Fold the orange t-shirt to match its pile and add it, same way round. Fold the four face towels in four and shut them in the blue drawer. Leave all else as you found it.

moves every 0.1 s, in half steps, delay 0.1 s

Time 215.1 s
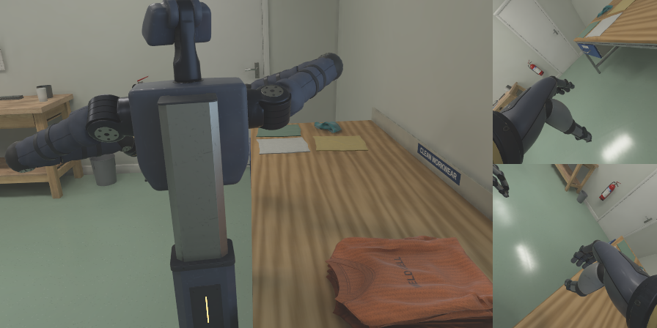C520 R482618638500600500447500585038t515520624i521573625m504573626r487574622l472575609e570546593 L404639617506597525478526406096t515512623i521394624m504393625r487393621l472395602e332594533

B500500518
R504500499 L502500501 B500500512
B500500507
hold
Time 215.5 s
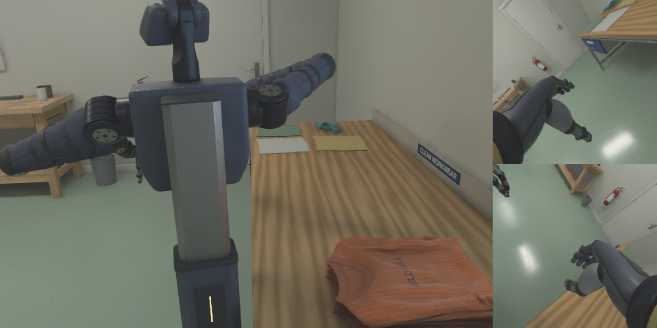C520 R475618639500600500443500582038t515520624i521573625m504573626r487574622l472575609e565546599 L398640614504597526483526405096t515512623i521394624m504393625r487393621l472395602e331595526

B503500500
B507500499
R499500502 B511500499
B514500499
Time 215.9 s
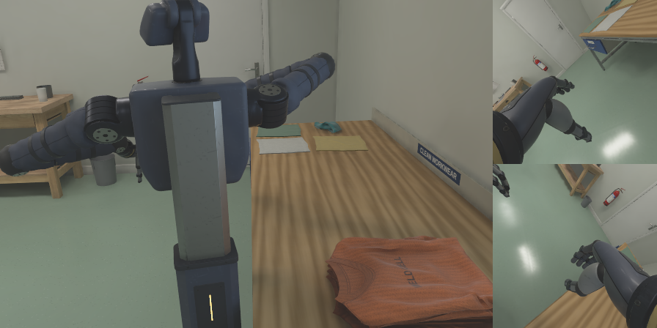C520 R475618640500600500443500582038t515520624i521573625m504573626r487574622l472575609e564546600 L398639616504597526483526405096t515512623i521394624m504393625r487393621l472395602e331595527

B518500500
B522500500
B526500500
B529500499
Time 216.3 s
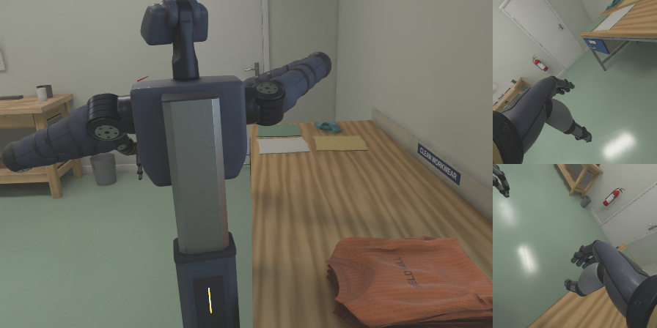C520 R473618649500600500443500582038t515520624i521573625m504573626r487574622l472575609e563546608 L396639624504597526483526405096t515512623i521394624m504393625r487393621l472395602e329595534

B532500499
B536500500
B539500500
B542500500
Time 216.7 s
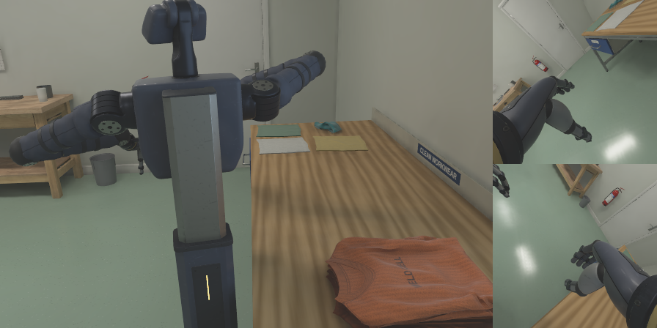C520 R471618663500600500443500582038t515520624i521573625m504573626r487574622l472575609e560546621 L394639639504597526483526405096t515512623i521394624m504393625r487393621l472395602e326595548

B545500500
B549500500
B551500499
B554500499
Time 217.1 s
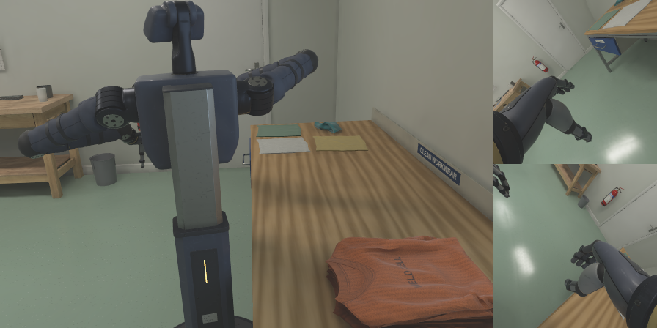C520 R467618683500600500443500582038t515520624i521573625m504573626r487574622l472575609e556546641 L390639659504597526483526405096t515512623i521394624m504393625r487393621l472395602e323595568

B557500499
B559500500
B561500500
B563500500
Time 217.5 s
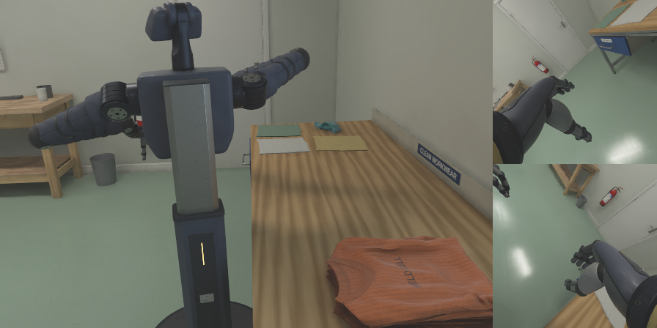C520 R462618708500600500443500582038t515520624i521573625m504573626r487574622l472575609e552546665 L385639684504597526482526405096t515512623i521394624m504393625r487393621l472395602e318595592

B566500499
B568500499
B569500500
B570500500
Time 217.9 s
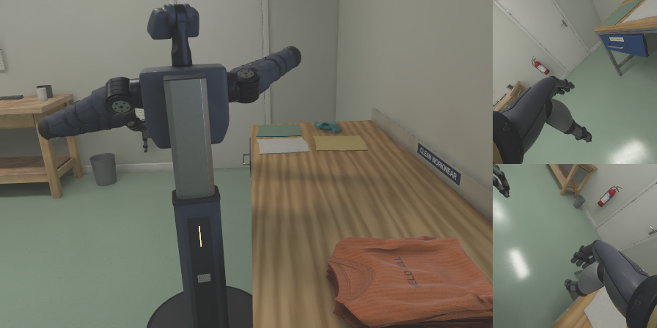C520 R457618737500600500443500582038t515520624i521573625m504573626r487574622l472575609e547546693 L380639712504597526482526405096t515512623i521394624m504393625r487393621l472395602e313595620

B572500499
B573500499
B574500500
B574500500
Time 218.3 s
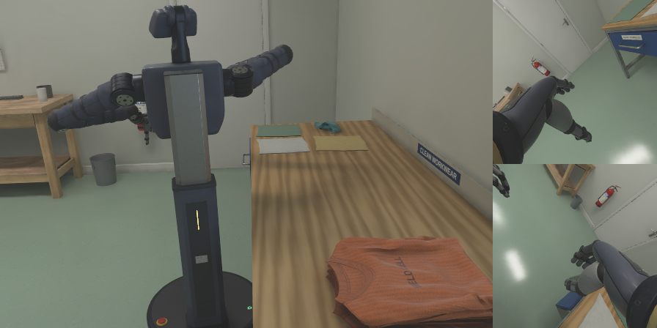C520 R451618768500600500443500582038t515520624i521573625m504573626r487574622l472575609e541546723 L374639744504597526482526405096t515512623i521394624m504393625r487393621l472395602e307595651

B575500499
B576500499
B576500499
B575500500
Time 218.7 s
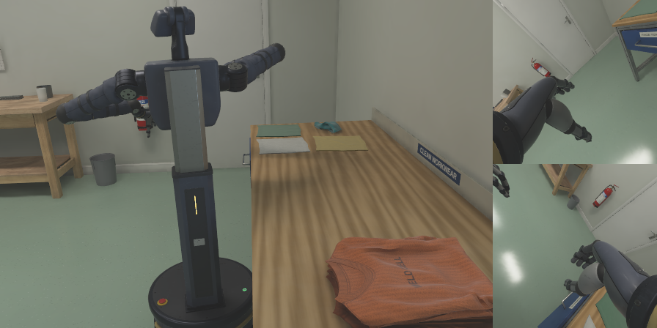C520 R445618800500600500443500582038t515520624i521573625m504573626r487574622l472575609e535546756 L368639776504597526482526405096t515512623i521394624m504393625r487393621l472395602e301595684

B575500500
B576500499
B575500499
B574500499
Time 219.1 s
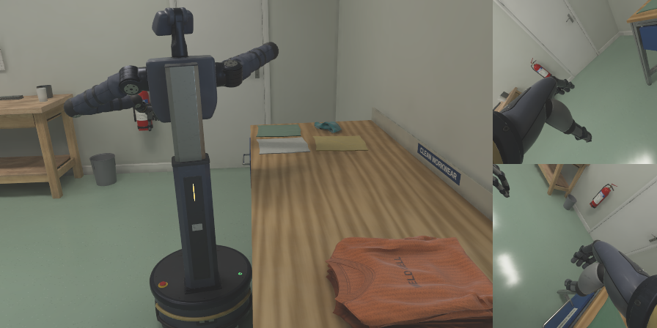C520 R440618833500600500444500583038t515520624i521573625m504573626r487574622l472575609e529546788 L363639809504597526482526405096t515512623i521394624m504393625r487393621l472395602e295595717

B573500500
B572500500
B570500500
B569500499
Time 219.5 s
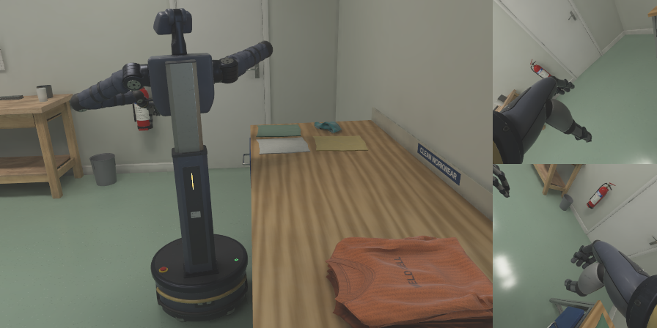C520 R434618864500600500444500583038t515520624i521573625m504573626r487574622l472575609e523546819 L357640840504597525482526405096t515512623i521394624m504393625r487393621l472395602e289595748

B568500499
B566500499
B563500500
B561500500
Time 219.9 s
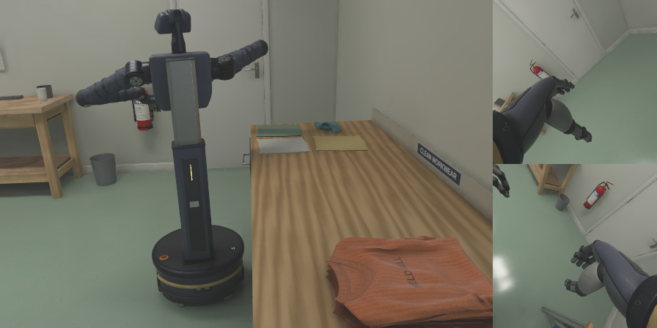C520 R429618893500600500444500583038t515520624i521573625m504573626r487574622l472575609e518546849 L352640870505597525482526405096t515512623i521394624m504393625r487393621l472395602e284595778

B559500500
B557500499
B554500499
B552500500
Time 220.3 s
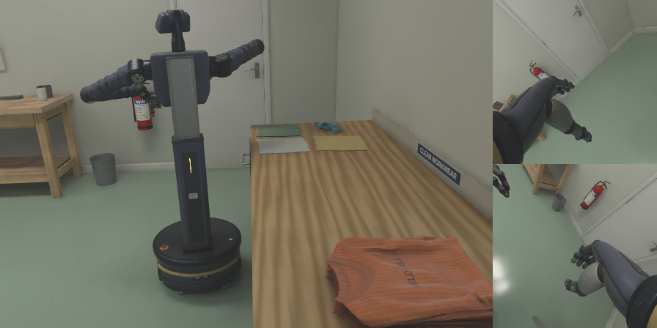C520 R424618918500600500444500583038t515520624i521573625m504573626r487574622l472575609e514546874 L347640895505597525482526405096t515512623i521394624m504393625r487393621l472395602e279595804

B549500500
B546500500
B542500500
B539500500
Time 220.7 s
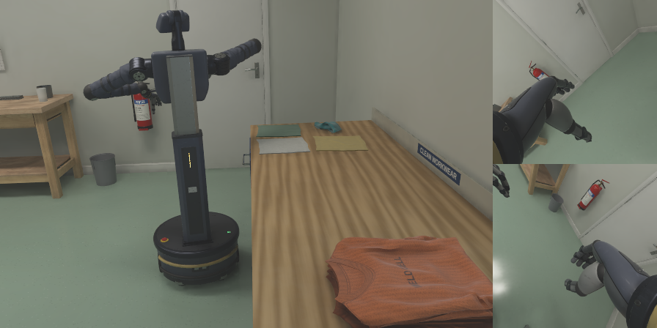C520 R421618939500600500444500583038t515520624i521573625m504573626r487574622l472575609e510546895 L343640916505597525482526405096t515512623i521394624m504393625r487393621l472395602e275595825

B536500499
B533500499
B529500500
B525500500
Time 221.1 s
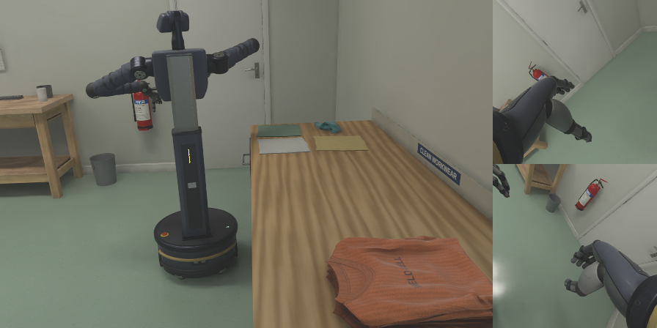C520 R418618954500600500444500583038t515520624i521573625m504573626r487574622l472575609e507546911 L341640931505597525481526405096t515512623i521394624m504393625r487393621l472395602e272595841

B522500500
B519500500
B515500500
B511500500
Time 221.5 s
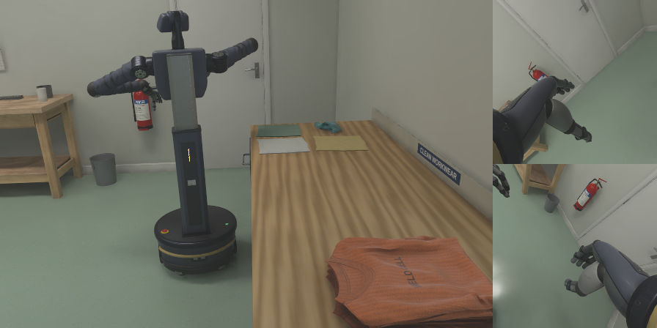C520 R417618963500600500444500583038t515520624i521573625m504573626r487574622l472575609e505546921 L339640940505597525481526405096t515512623i521394624m504393625r487393621l472395602e271595851

B507500500
hold
B501500498
B500500494
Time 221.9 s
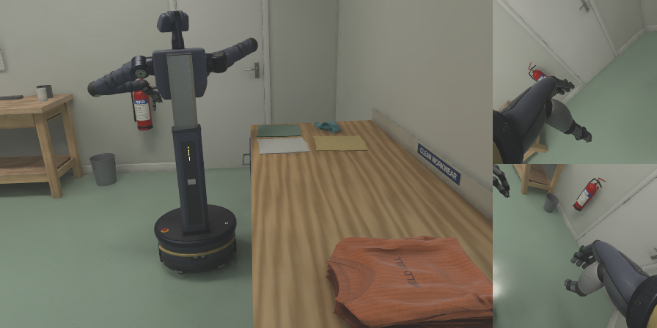C520 R416618966500600500444500583038t515520624i521573625m504573626r487574622l472575609e505546924 L339640942505597525481526405096t515512623i521394624m504393625r487393621l472395602e270595854

B500500487
B500500480
B500500474
R502500499 L504500499 B500500469
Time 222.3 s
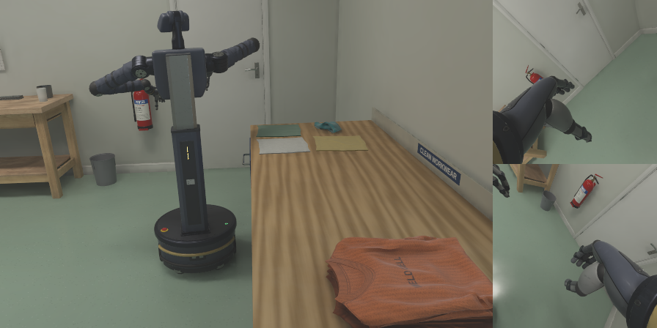C520 R422618965500600500448500585038t515520624i521573625m504573626r487574622l472575609e508546921 L344640945506597525477526406096t515512623i521394624m504393625r487393621l472395602e271595859

B500500463
R502500499 L502500499 B500500458
B500500452
R502500499 B500500447
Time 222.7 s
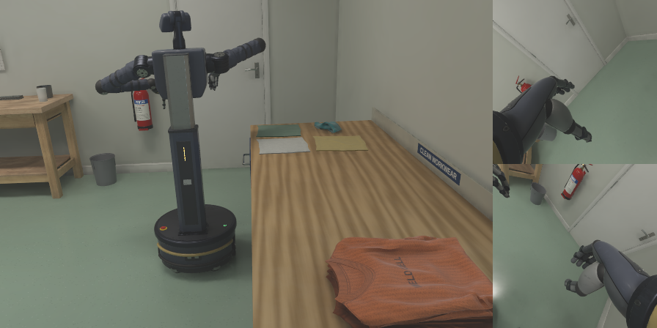C520 R438618962500600500458500591038t515520624i521573625m504573626r487574622l472575609e517546909 L358640951509597524466526409096t515512623i521394624m504393625r487393621l472395602e275595874

B500500443
L502498499 B500500439
B500500434
R502500499 B500500430
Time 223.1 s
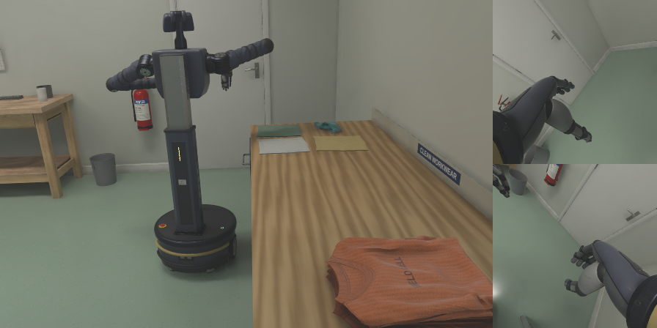C520 R460618954500600500475500597038t515520624i521573625m504573626r487574622l472575609e528546888 L380640958513597522451526417096t515512623i521394624m504393625r487393621l472395602e284595895

B500500427
B500500424
B500500421
L500500500 B500500419
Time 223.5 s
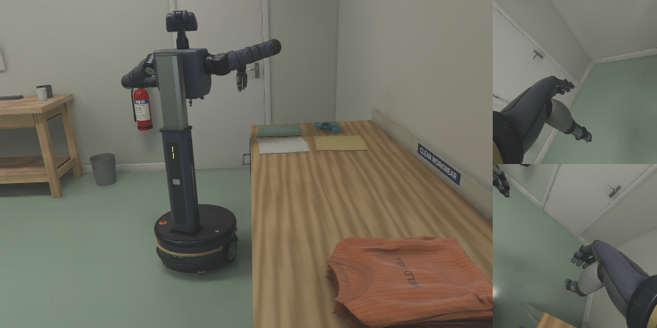C520 R486618938500600500498500600038t515520624i521573625m504573626r487574622l472575609e538546859 L409639960518597519433526430096t515512623i521394624m504393625r487393621l472395602e301595920

R499500498500502500500 B500500418
B500500416
B500500415
B500500415
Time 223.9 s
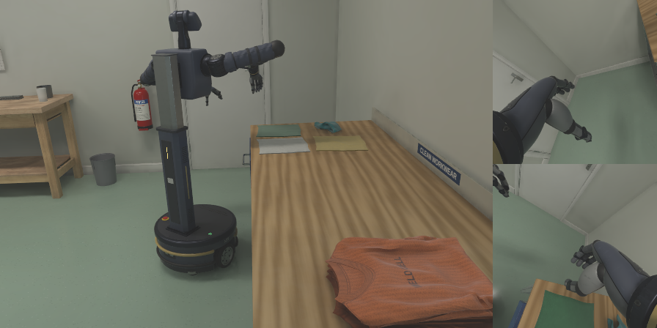C520 R510618914500600500524500597038t515520624i521573625m504573626r487574622l472575609e540546825 L440640955522597514418526449096t515512623i521394624m504393625r487393621l472395602e326595943

B500500415
B500500415
B500500416
B500500418
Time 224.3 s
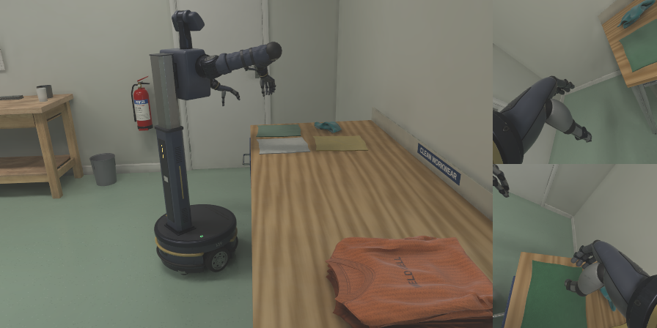C520 R527618884500600500548500588038t515520624i521573625m504573626r487574622l472575609e534546790 L470640941525597508408526472096t515512623i521394624m504393625r487393621l472395602e357595960

B500500420
B500500422
B500500424
B500500428
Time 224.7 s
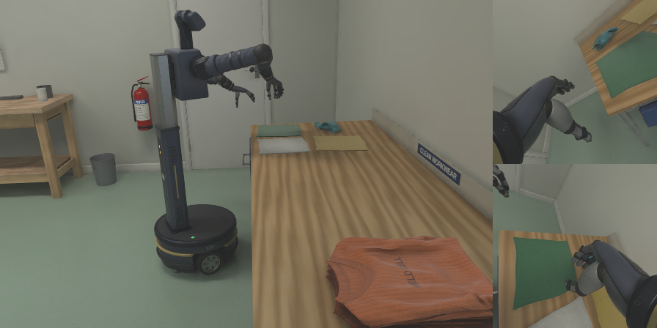C520 R536618853500600500567500574038t515520624i521573625m504573626r487574622l472575609e519546760 L495640922526597502404526495096t515512623i521394624m504393625r487393621l472395602e389595967

B500500432
B500500436
B500500439
B500500444
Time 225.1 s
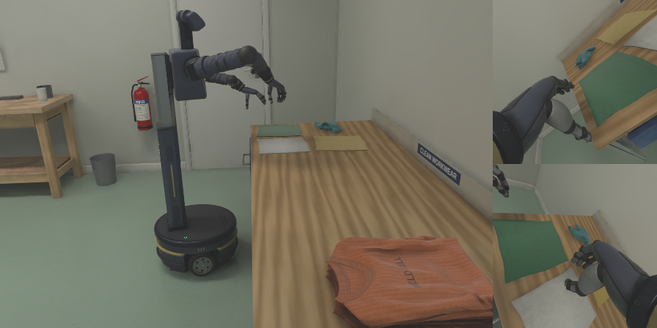C520 R537618825500600500581500559038t515520624i521573625m504573626r487574622l472575609e502546737 L511640902526597497405526515096t515512623i521394624m504393625r487393621l472395602e417595968

R501498502 B500500449
B500500454
B500500459
B500500465
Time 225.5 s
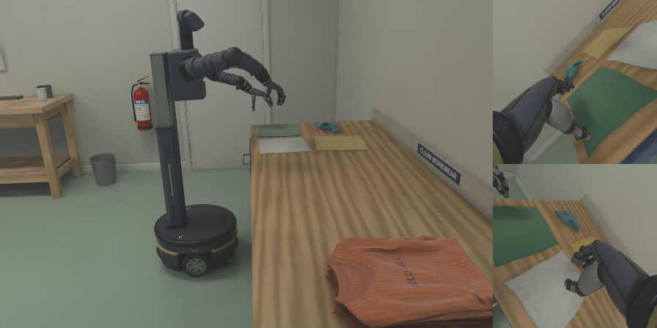C520 R535618805500600500589500546038t515520624i521573625m504573626r487574622l472575609e485546723 L520640885525597493408526529096t515512623i521394624m504393625r487393621l472395602e439595964

L499500502 B500500471
B500500477
R499500502 B500500483
R499500504500498500500 B500500489
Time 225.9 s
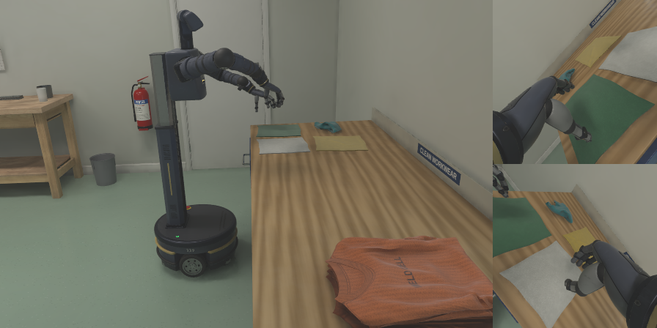C520 R532618795500600500593500538038t515520624i521573625m504573626r487574622l472575609e475546716 L524640875524597491411526537096t515512623i521394624m504393625r487393621l472395602e450595960

hold
hold
R500500500
hold
hold
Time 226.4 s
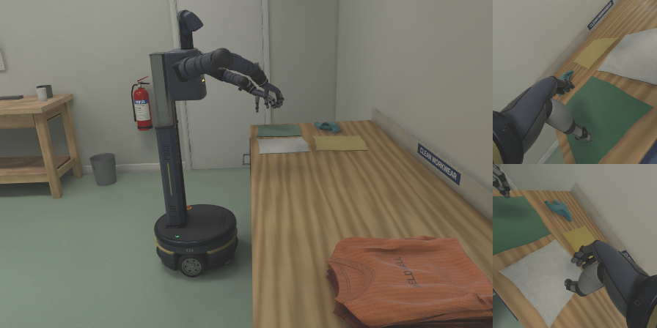C520 R531618793500600500593500538038t515520624i521573625m504573626r487574622l472575609e473546715 L524640873524597490411526538096t515512623i521394624m504393625r487393621l472395602e453595959

hold
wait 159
L489500499498498499500t500487501i500512501m500508500r500509500l500505503
L475502499496498499500t500483501i500516501m500512500r500513500l500509505
L455506497493496498500t500485501i500514501m500512500r500513500l500509504
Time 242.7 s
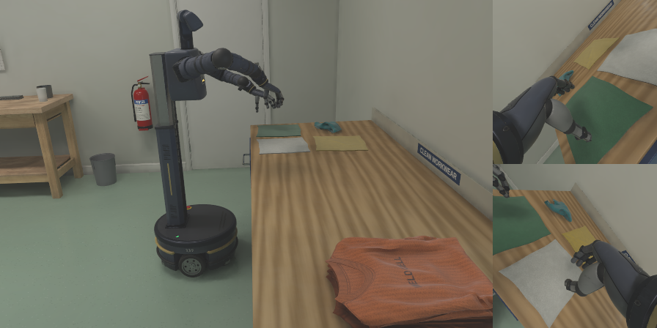C520 R531618793500600500593500538038t515520624i521573625m504573626r487574622l472575609e473546715 L524640873524596490411526537096t515510623i521397625m504395625r487395621l472396603e452595959

L440510495491494497500t499487500i500512500m500512500r500513500l501510504
L431518494489492497500t500493500i500512500m500512500r500513500l501509503
L426522491488490495500t500494500i500505500m500512500r500511500l500511502
L429526488488490495500t500495500i500505500m500505500r500505500
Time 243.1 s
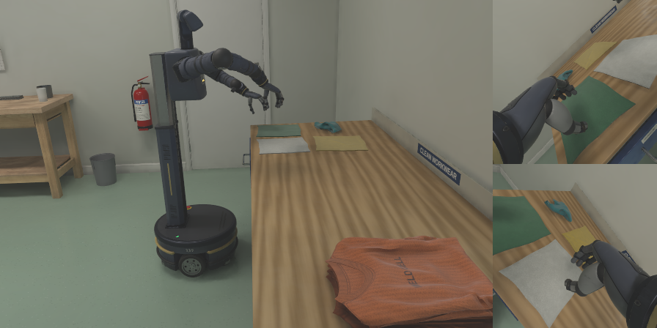C520 R531618793500600500593500538038t515520624i521573625m504573626r487574622l472575609e473546715 L512642872527595484410530531062t515491624i521416625m504411625r487413621l473409608e444596962

L434530489486492496500t500492500i500506500m500507500r500507500l500509500
L440532487486492496500t500489500i500510500m500511500r500505500l500510500
L443534486486492496500t500499500i500501500m500501500r500505500l500505500e464520498
L447540485486494494500t500493499i500504499m500502499r500506500l500505500
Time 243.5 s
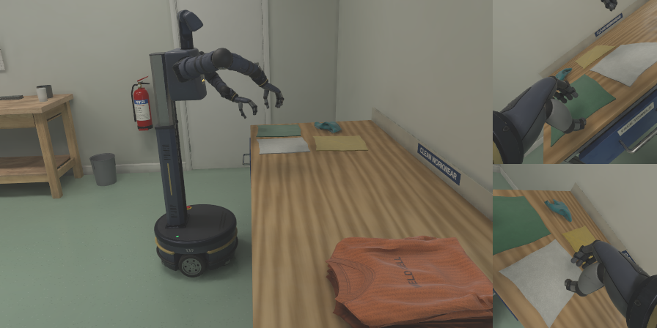C520 R531618793500600500593500538038t515520624i521573625m504573626r487574622l472575609e473546715 L497648869532592477409537522045t515483624i521424625m504422625r487422621l473422609e434600962

L449548484487498491500t500497500i500503500m500504500l500502500
L451556481487498491500m500505500
L452562481488498493500m500504501
L456566480488498493500t500496500i500502500m501500500
